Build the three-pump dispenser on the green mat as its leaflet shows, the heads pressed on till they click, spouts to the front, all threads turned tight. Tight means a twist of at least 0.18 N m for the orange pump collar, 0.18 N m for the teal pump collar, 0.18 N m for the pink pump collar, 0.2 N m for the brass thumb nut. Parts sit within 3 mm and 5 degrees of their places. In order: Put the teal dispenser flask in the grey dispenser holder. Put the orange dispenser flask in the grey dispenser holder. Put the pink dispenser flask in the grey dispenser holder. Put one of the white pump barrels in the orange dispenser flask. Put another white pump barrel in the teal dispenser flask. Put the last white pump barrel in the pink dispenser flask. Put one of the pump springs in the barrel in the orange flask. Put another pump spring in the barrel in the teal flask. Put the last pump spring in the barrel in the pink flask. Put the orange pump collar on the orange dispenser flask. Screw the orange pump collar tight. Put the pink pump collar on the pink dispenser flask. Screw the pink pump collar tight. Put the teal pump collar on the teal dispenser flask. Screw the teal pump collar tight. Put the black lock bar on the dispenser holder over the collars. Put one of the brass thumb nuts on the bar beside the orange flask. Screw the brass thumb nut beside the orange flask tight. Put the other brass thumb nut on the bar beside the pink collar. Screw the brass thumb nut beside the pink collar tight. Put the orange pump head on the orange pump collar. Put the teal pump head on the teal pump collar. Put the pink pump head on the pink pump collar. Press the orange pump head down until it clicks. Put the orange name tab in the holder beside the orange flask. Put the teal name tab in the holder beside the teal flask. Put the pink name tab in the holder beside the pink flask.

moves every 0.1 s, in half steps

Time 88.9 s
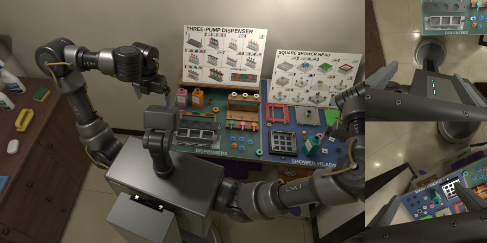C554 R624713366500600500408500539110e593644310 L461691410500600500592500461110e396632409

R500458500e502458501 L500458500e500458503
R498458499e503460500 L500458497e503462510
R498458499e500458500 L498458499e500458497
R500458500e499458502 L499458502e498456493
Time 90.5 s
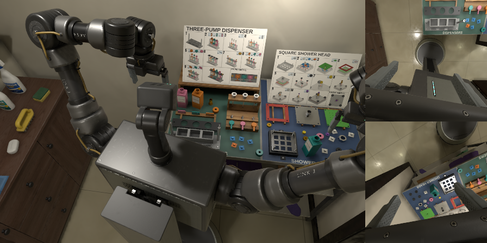C554 R624692366500600500408500539110e594623310 L461670410500600500592500461110e397613416

R506502492502502501500
R510506483503502500500
R514508475504504501500
R517512468506504502500
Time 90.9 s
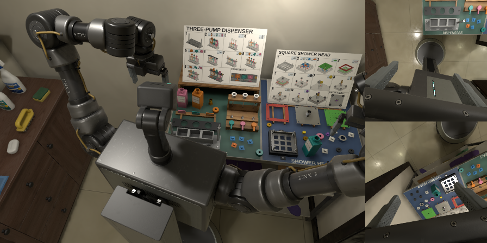C554 R626693363500600502408499540110e595625306 L461670410500600500592500461110e398613416

R520518463506504502500e510520457
R521524458507504500500e509524452 L500500500
R521532456508506503500e514534445
R519540454509506504500e519542442
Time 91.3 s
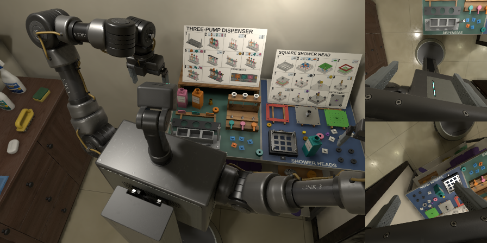C554 R630699354498600508410495543110e598631295 L461670410500600500592500461110e398613416

R519548454509504504500
R517558458511502506500
R511568466510500507500
R505574474511498508500
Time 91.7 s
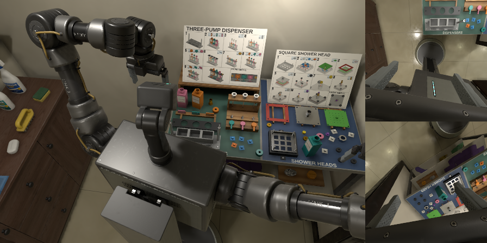C554 R633711345494599516411487544110e603644282 L461670410500600500592500461110e397613416

R498580486511496508500
R491586498511492508500e530586467
R482592511510490510500e534594478
R473594522510490513500e536598489
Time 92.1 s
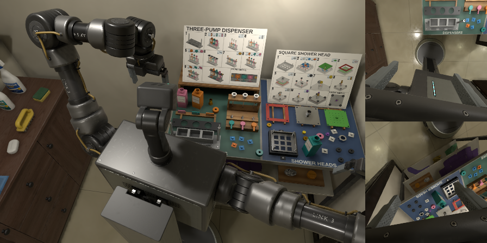C554 R632730344486596524410477538110e610663275 L461670410500600500592500461110e397613416

R465594534509490514500e535594504
R458592543508490516500e534590515
R448590553505488516500e536588532
R442578561504484515500e536578545
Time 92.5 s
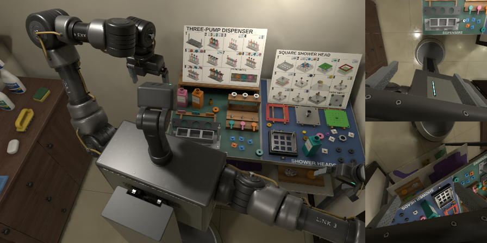C554 R623750353472592528411464529110e617683278 L461670410500600500592500461110e397613415

R437568568503480512500e536568555
R434558571502478507500e532556567
R434548571502476504500
R437540568500474500500e527536578
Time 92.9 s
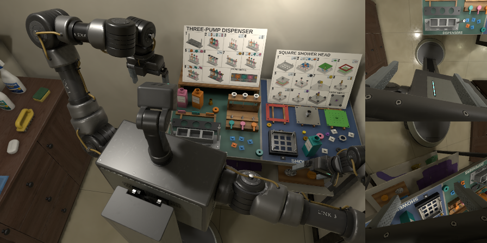C554 R611762367463590525410459516110e625696292 L461670410500600500592500461110e397613415

R442530561500474497500e523518582 Le499500504
R448522556498474493500e518502583
R456514549497474490500e513490582
R462510541497476488500e512478581 Le500500497
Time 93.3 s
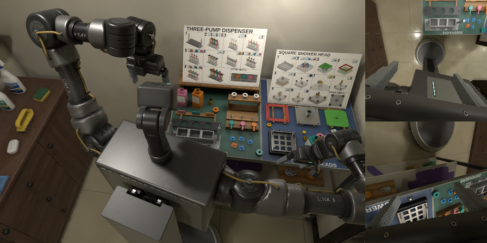C554 R598769381462591515408462496110e629697310 L461670410500600500592500461110e398613416

R473504532496478485500e502468574
R484500528496478482500e503462570
R493498522497480480500e498458563
R500494517497484480500e492454557
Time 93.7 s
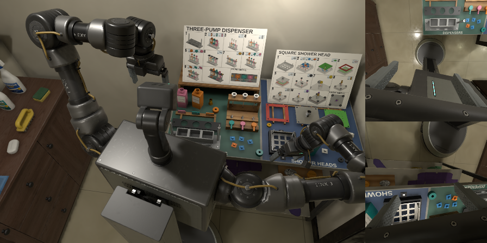C554 R594769387472596507405474482110e629689325 L461670410500600500592500461110e397613416

R506490512496486479500e492450547
R511488508496488479500e489452544
R515486506497490480500e489454534
R518486503498492483500e488454526
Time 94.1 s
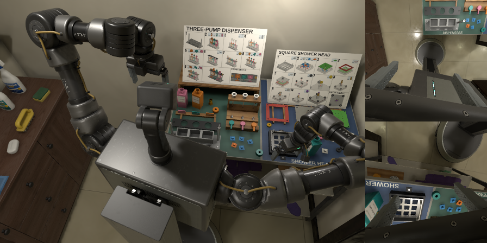C554 R596767389487599502404488473110e627679335 L461670410500600500592500461110e397613416

R519488502496494485500e489460522
R519488502498494486500e488466519
R514488501498496489500e490472513
R513490500499498492500e492480511
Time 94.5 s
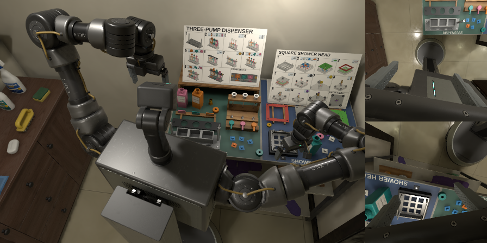C554 R600765390496600501405496470110e625671338 L461670410500600500592500461110e398613416

R508494499499498494500e494484508
hold
R500498500500500497500
hold
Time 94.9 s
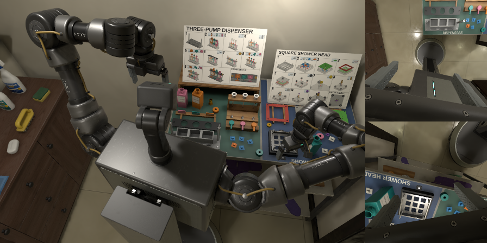C554 R601764390500600500405500469110e624669339 L461670410500600500592500461110e397613416

R500498500500500500500
hold
R505498504500502500500 L497502500500498500500
R519494512500508500500 L491510508500490500500e485502494
